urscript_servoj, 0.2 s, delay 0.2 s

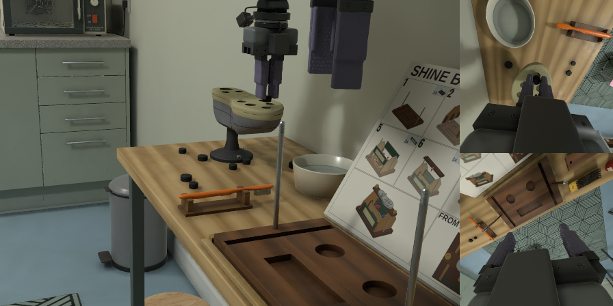R joints -20 6 -15 122 3 -101 13, 299 -179 292, 0 0 -100, 0 -100 0, 94. L joints -14 6 15 98 -67 -81 -19, 306 297 182, 0 0 -100, -95 -32 0, 16. Torso joints 744. Base. Camera 137 -757 367, 9 96 -28, 100 -8 4
servoj([-0.3526, 0.1080, -0.2572, 2.1376, 0.0497, -1.7698, 0.2297]) # right
rq_move(0) # right
servoj([-0.2410, 0.0969, 0.2586, 1.7142, -1.1610, -1.4053, -0.3234]) # left
rq_move(211) # left
set_torso([0.744])
set_base([0.000, 0.000, 0.0000])

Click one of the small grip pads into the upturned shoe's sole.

servoj([-0.2529, 0.1677, 0.1769, 1.6810, -1.0714, -1.3387, -0.3212]) # left
rq_move(255) # left
set_base([0.000, 0.000, 0.0001])
